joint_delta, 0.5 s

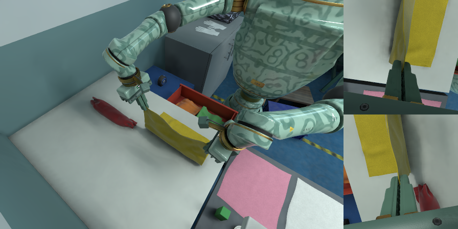R joints 83 34 -71 51 126 -113 -39, 601 -298 949, -9 24 -97, 100 4 -8, 2. L joints 79 -2 -62 43 107 -104 -17, 592 -23 939, -6 -32 -94, -100 -2 7, 2. Torso joints 331. Base. Camera 854 4 1405, -50 -34 -79, -61 79 4

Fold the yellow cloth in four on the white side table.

R385638544772298760466501 L426596444752294655559501 B500500500
